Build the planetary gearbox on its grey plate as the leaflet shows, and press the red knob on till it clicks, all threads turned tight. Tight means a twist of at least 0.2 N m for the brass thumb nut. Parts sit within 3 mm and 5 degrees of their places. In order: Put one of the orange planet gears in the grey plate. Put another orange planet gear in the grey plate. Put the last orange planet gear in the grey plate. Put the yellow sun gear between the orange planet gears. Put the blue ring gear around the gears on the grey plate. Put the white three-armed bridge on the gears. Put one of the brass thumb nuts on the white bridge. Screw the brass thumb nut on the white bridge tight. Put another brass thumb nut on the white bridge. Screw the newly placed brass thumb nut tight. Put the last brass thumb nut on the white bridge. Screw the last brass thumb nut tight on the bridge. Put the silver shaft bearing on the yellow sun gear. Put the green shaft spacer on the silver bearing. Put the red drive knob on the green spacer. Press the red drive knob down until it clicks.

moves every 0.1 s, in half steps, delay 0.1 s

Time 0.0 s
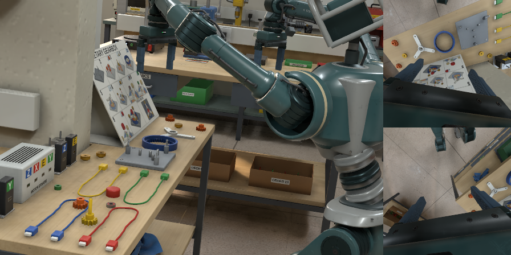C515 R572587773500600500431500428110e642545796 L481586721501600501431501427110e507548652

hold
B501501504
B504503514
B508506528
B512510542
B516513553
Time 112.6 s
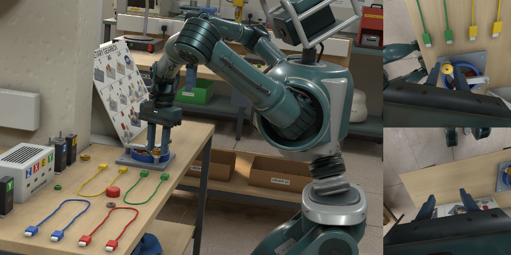C515 R509605754500600500481500402060e562566804 L489633668500600500416500554029e508547602

hold
hold
L500500500500508500500
L500500500500546500500
L500500500500586500500
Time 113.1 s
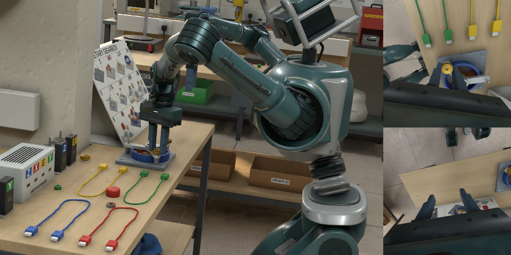C515 R509605754500600500481500402060e562566804 L489633668500600500419500559025e507547602

L500500500500604500500
L500500500500606500500
L500500500500608500500
L499500502500608500500e492518494
L499500502500608500500
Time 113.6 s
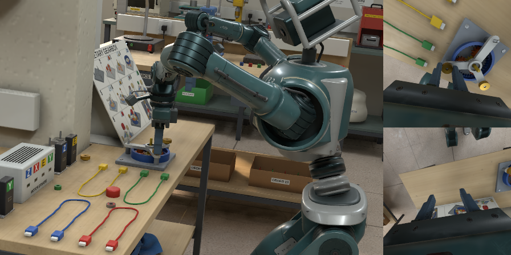C515 R509605754500600500481500402060e562566804 L489633667500600500503500600025e505554598

L499500502500608500500
L499500502500608500500
L499500502500610500500e495516494
L499500502500608500500
L499500502500608500500
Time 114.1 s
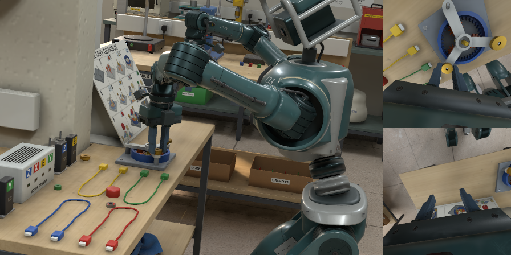C515 R509605754500600500481500402060e562566804 L489633667500600500586500551025e503559596

L499500502500608500500
L499500502499606502500e496512499
L499500502499606502500
L499500502500610500500
L499500502500608500500
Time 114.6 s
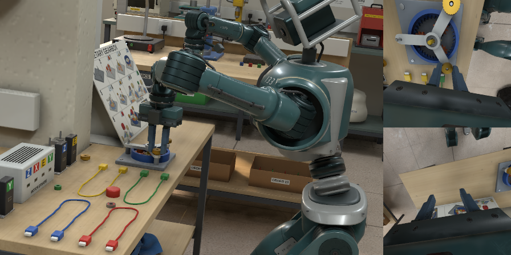C515 R509605754500600500481500402060e562566804 L489633667500600500589500454025e501564595

L499500502500608500500e497512498
L499500502500610500500
L499500502498608499500
L499500502498608499500e497508500
L499500502500608500500
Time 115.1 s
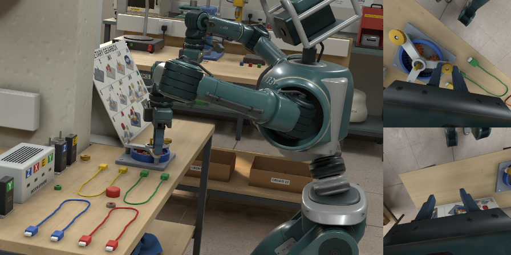C515 R509605754500600500481500402060e562566804 L489633667500600500509500400025e500568594

L499500502499610502500
L499500502499610502500
L499500502499608502500
L500500500499602502510e499504502
L500500500499562502508
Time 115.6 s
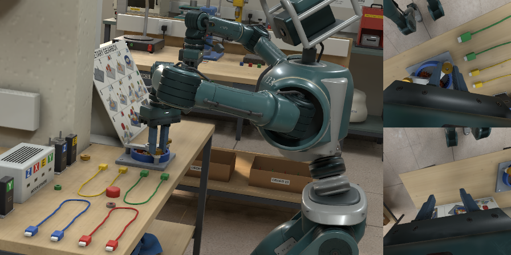C515 R509605754500600500481500402060e562566804 L489633667500600501421501439025e500572593

L500500500499524502500
hold
L500500500
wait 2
L500500500500454500500
L500500500500410500500
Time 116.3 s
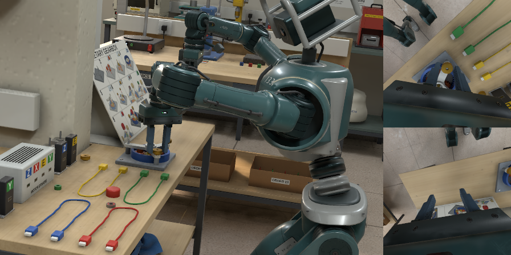C515 R509605754500600500481500402060e562566804 L489633668500600500411500455033e500572593

L500500500500394500500e502488501
L500500500502394501500
L500500500502390501500
L500500500501392498500e504486501
L500500500501392498500
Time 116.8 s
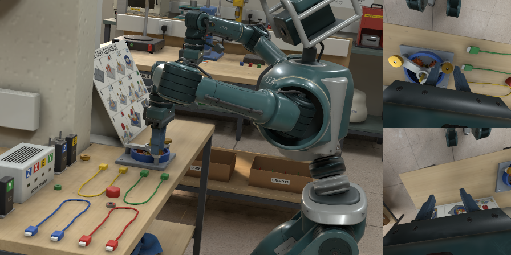C515 R509605754500600500481500402060e562566804 L489633667500600500493500400033e500568594

L500500500500392500500
L500500500500392500500e503484502
L500500500502392501500
L500500500502392501500
L500500500500392500500e505484504
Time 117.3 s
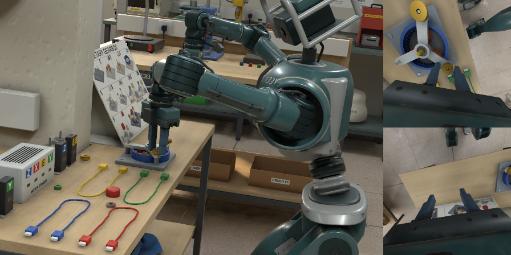C515 R509604754500600500481500402060e562566804 L489633668500600500574500433033e501565594

L500500500500392500500
L500500500500392500500
L500500500500392500500e505480506
L500500500502392501500
L500500500502392501500
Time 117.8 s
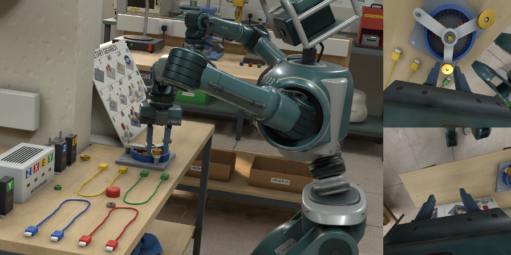C515 R509605754500600500481500402060e562566804 L489633667500600500596500527033e502561596

L500500500500392500500e505480506
L500498500500394500500
L500498500500392500500
L500500500500392500500e508478509
L500500500500392500500
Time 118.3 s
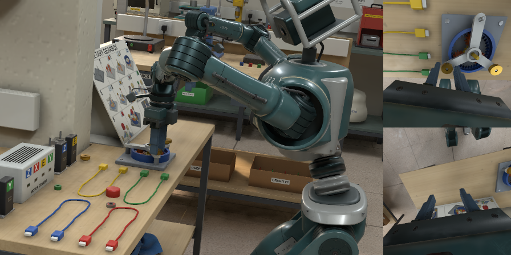C515 R509605754500600500481500402060e562566804 L489633667500600500529500596033e504556597

L500500500500392500500
L500500500500392500500e510474513
L500500500500392500500
L502500501500400500500
L500500500500436500500
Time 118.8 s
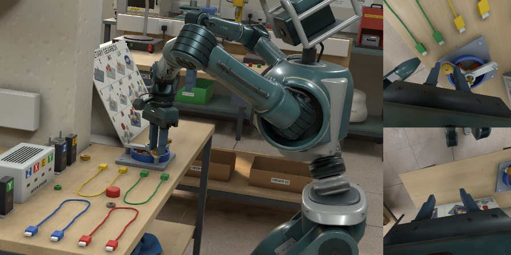C515 R509605754500600500481500402060e562566804 L489633668500600500435500576033e506549600

hold
hold
L500500500500500500467
hold
hold
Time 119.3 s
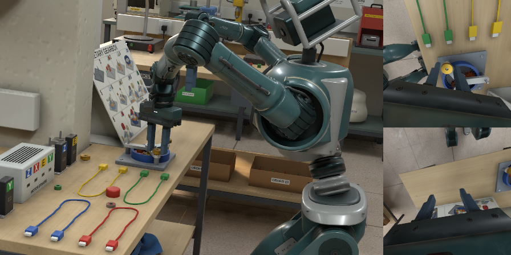C515 R509605754500600500481500402060e562566804 L489633668500600500416500554031e507548601

hold
L500500500500508500500
L500500500500546500500
L500500500500588500500
L500500500500606500500e491522488
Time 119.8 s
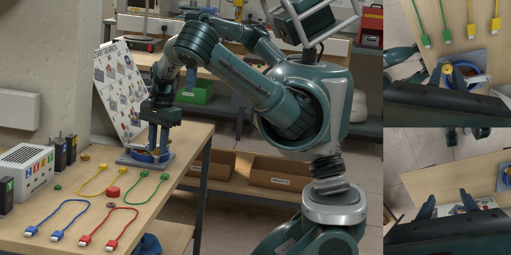C515 R509605754500600500481500402060e562566804 L489633667500600500425500566025e506549601

L500500500500612500500
L500500500500610500500
L500500500500612500500
L500500500500610500500e492518494
L500500500500610500500
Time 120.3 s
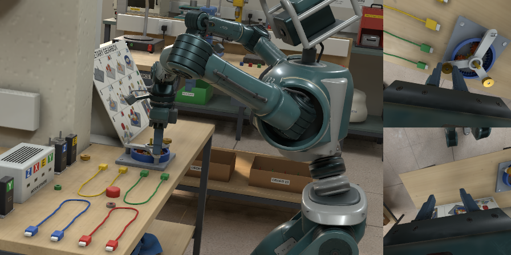C515 R509605754500600500481500402060e562566804 L489633667500600500516500599025e504556597

L500500500500612500500
L500500500498612499500
L500500500498610499500e494518498
L500500500500610500500
L500500500500612500500
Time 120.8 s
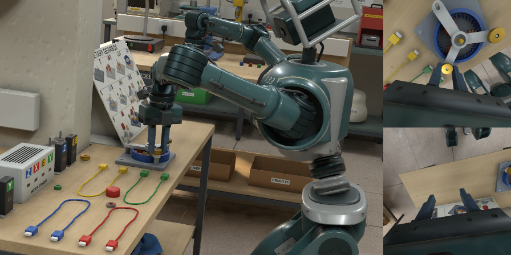C515 R509605754500600500481500402060e562566804 L489633667500600500593500537025e502561595

L500500500500612500500e497512498
L499500502500612500500
L499500502500612500500
L499500502500610500500
L499500502500610500500e497512498
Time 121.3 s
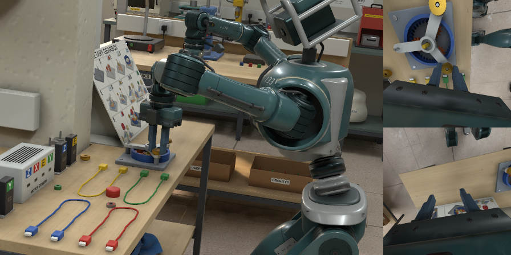C515 R509605754500600500481500402060e562566804 L489633667500600500572500431025e501567594

L499500502500610500500
L499500502499610502500
L499500502499598502500
L499500502498586499500e498504503
L499500502498572499500
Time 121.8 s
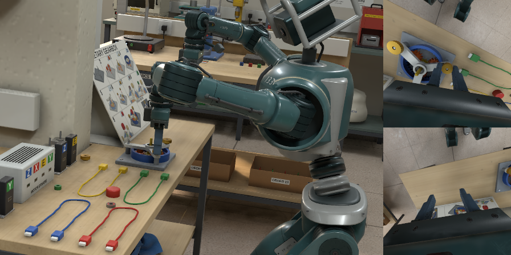C515 R509605754500600500481500402060e562566804 L489633667500600500493500400025e500570593

L500500500500558500500
L502500501500534500500
hold
hold
L500500500500504500510
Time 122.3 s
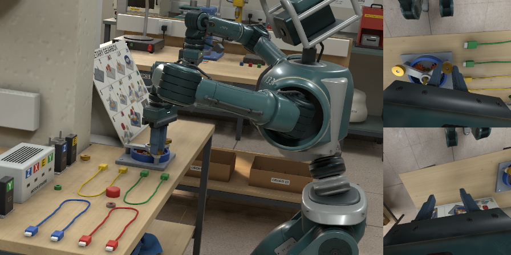C515 R509605754500600500481500402060e562566804 L489633667500600500454500411025e500570594

hold
hold
hold
hold
hold
L500482500
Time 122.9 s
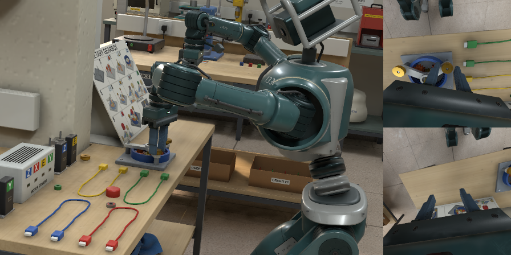C515 R509605754500600500481500402060e562566804 L489633667500600500452500412035e500570593

L499462504500494500500
L503450522502468501500
L509452544500440500500e496464542
L515470569500424500500e492460567
L517490583500420500500
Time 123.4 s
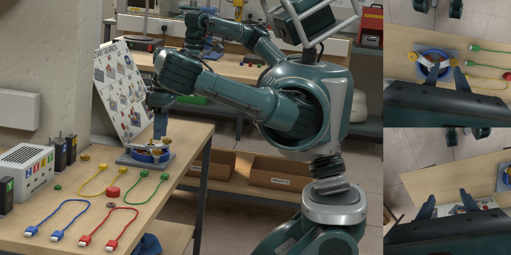C515 R509605754500600500481500402060e562566804 L490623674500600500480500402035e500565598

L519500587500418500500
L517502583502422501500
L513512563502446501500
L509522537500474500500
L505522516
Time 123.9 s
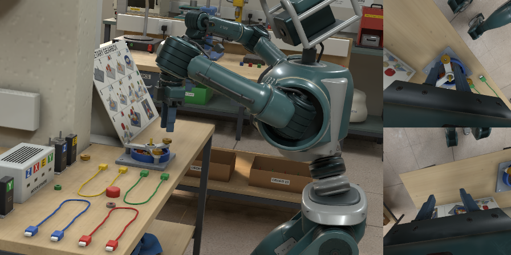C515 R509605754500600500481500402060e562566804 L494624694500600499541499409035e497559619

L501516506
L500508500502500501500
hold
hold
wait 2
L500514500e499500502
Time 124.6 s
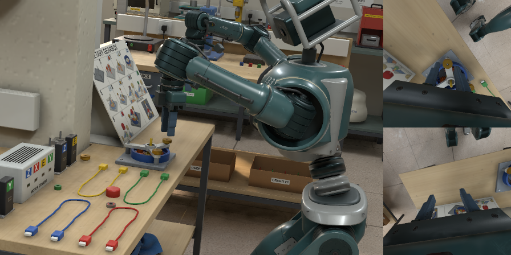C515 R509605754500600500481500402060e562566804 L495627696500600500543500410035e497561621

L501528498e497506500
L501528498e496510502
L501520498e497508500
L502512501
L500506500
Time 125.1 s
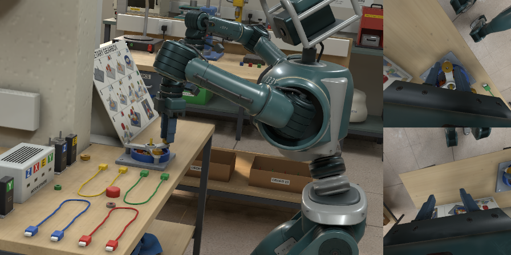C515 R509605754500600500481500402060e562566804 L495632695500600500543500410035e496562622

L500502500
hold
L500500500500500500465
hold
hold
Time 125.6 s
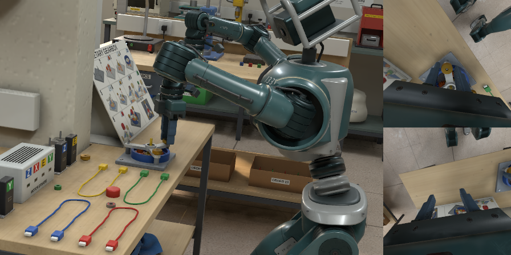C515 R509605754500600500481500402060e562566804 L495633695500600500543500410030e496563622

hold
L500500500500506500500
L500500500500534500500
L500500500500558500500
L500500500500546500500
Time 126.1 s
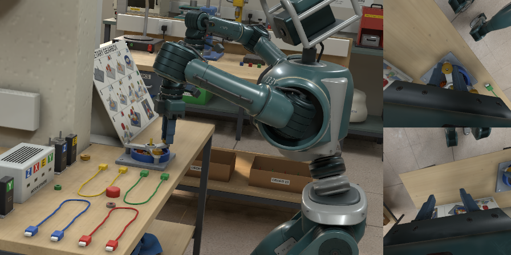C515 R509605754500600500481500402060e562566804 L495633695500600500534500406025e496563622

hold
hold
hold
L500500500500502500510
L500500500500502500509
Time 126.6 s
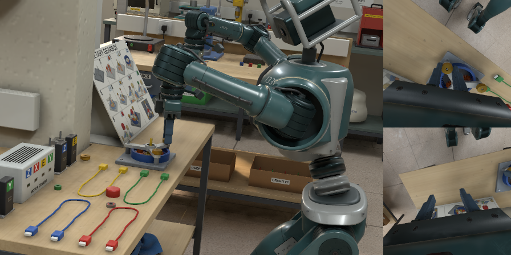C515 R509605754500600500481500402060e562566804 L495633695500600500516500401025e495565621

hold
hold
hold
hold
L500480500
L496460499
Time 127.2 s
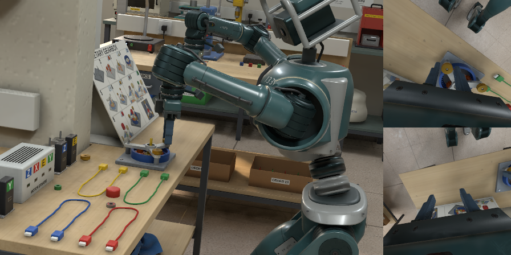C515 R509605754500600500481500402060e562566804 L495633695500600500515500401034e495565621

L477446490499502504500
L456444482498504509514
L431464472499506512500
L413490466497506513500e504496475
L404504461496506515500
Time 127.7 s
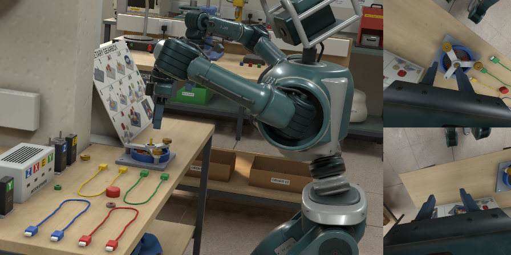C515 R509605754500600500481500402060e562566804 L484621691493600500511500401048e497560617

L404504461498506516500
L405504463499506514500
L404504461499506514500
L404504461498506516500
L407508464499506514500
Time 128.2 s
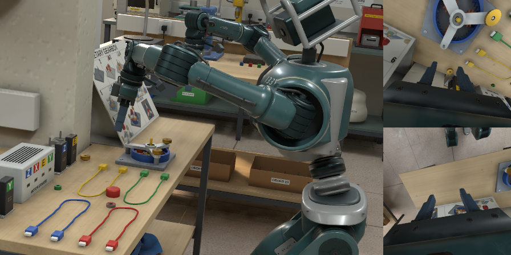C515 R509605754500600500481500402060e562566804 L458622680480598499506500400048e497563612

L416522465500506513500
L428538470500504513500
L456546482
L484544495e495514504
L497532500
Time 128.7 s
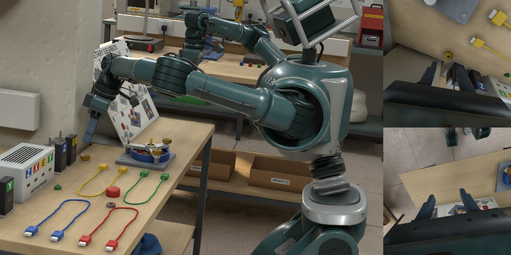C515 R509605754500600500481500402060e562566804 L440631673471596500502500400048e495569610

L502520501
hold
L500502500
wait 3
L500512500500502500492
L498526499
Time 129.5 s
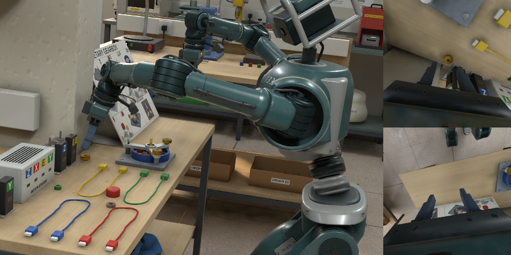C515 R509605754500600500481500402060e562566804 L440635673470596500502500400048e495571610

L498534499
L498532499
L499524502
L500516500
L500508500
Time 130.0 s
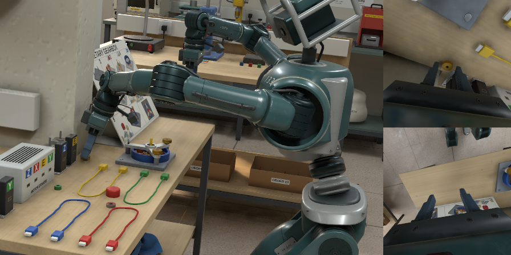C515 R509605754500600500481500402060e562566804 L439642673470596500501500400040e494574610

L500504500
hold
L500500500500500500460
L500500500
hold
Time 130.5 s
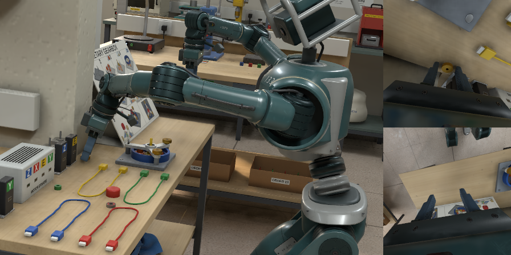C515 R509605754500600500481500402060e562566804 L439643673470596500501500400039e494575610

hold
hold
hold
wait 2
L500478500
L500452500
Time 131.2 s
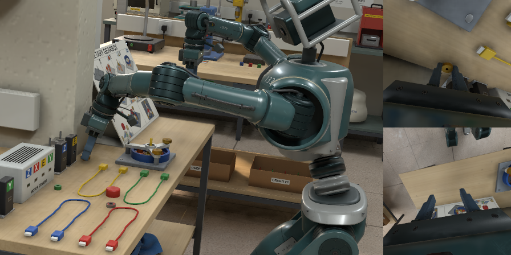C515 R509605754500600500481500402060e562566804 L439643673471596500501500400025e494575610

L502422501
L506406502
L529408512
L553428526
L578458537
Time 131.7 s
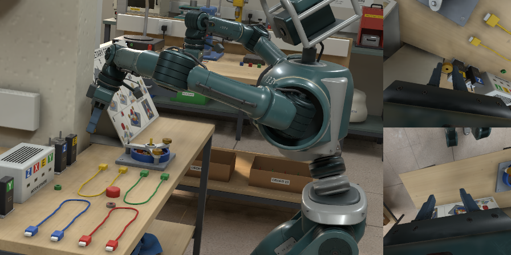C515 R509605754500600500481500402060e562566804 L445620676470595500501500400025e497564609

L591488542e510470510
L593506543
L584518539
L553536526
L523546513
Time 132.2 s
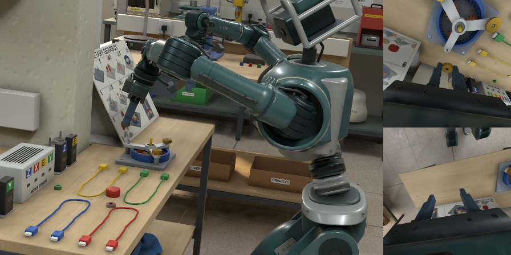C515 R509605754500600500481500402060e562566804 L466621686470595499501500400025e498559612

L508540503
L503524500
L500508500
hold
hold
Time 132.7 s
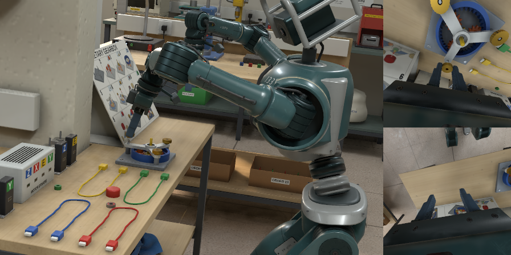C515 R509605754500600500481500402060e562566804 L468628686471596500501500400025e497562614

hold
L500500500
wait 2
L498504499
L497508500
L497512500
L500514500
L500516500
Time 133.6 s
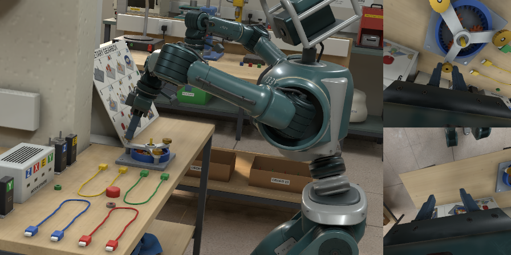C515 R509605754500600500481500402060e562566804 L467630686471596499501500400025e496563614

L500514500
L502508501
hold
L500502500
hold
L500502500500500500510
L500502500500500500508
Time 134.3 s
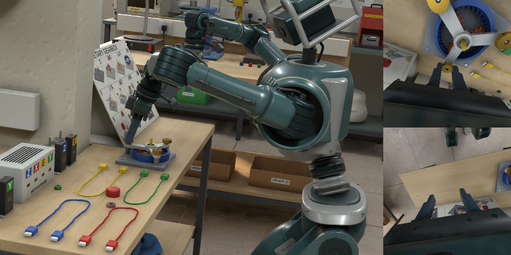C515 R509605754500600500481500402060e562566804 L467632686471596500501500400025e496564614

L500502500
hold
L500500500501500498500
L500500500501500488500
L500500500499500479500
L500502500499500474500
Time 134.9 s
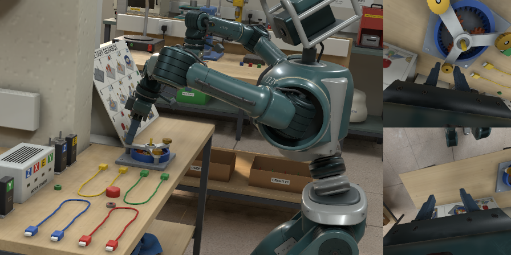C515 R509605754500600500481500402060e562566804 L468632686474597500501501400033e496565614

L500500500501500473500
L501500498499498474500
L501500498501492476500
L500500500501458486500e500498510
L498500499501420496500
